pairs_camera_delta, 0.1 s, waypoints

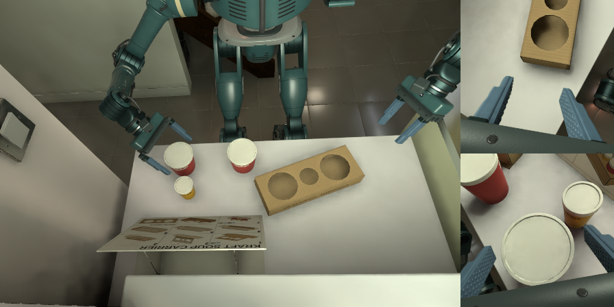R -153 1 840, 69 59 43, -44 80 -40, 110. L 403 -60 728, -36 68 64, -30 -74 61, 59. Base. Camera 802, -9 -48 -88

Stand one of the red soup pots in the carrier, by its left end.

R: position x=+8 y=+7 z=+7 rotation rx=+0.0 ry=+0.0 rz=+0.1 | L: position x=+0 y=+0 z=+0 rotation rx=+0.2 ry=+0.5 rz=-0.3 | base forward=+0 left=+0 turn_left=+0.0
